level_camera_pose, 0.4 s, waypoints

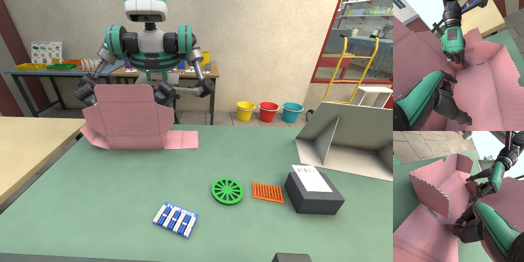R -396 472 715, -1 94 -35, 100 2 2, 0, tips 15 39 124, 18 51 126, 7 45 63, -10 43 56, -22 42 51. L -248 453 738, -10 99 -2, 87 10 48, 62, tips 15 6 125, 15 -99 125, 6 -44 74, -9 -40 65, -22 -39 59. Base. Camera 1297, 0 53 85, 100 -1 0
R401618429499594465600502502000t500500500i500500500m500500500r500500500l500500500 L438613434490599498587510548062t500500500i500500500m500500500r500500500l500500500 B500500500

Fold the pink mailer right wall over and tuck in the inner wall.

R401619429499594465600502502000t505521491i502479491 L447600442471596497592529525064t500501500i500498499l500500499
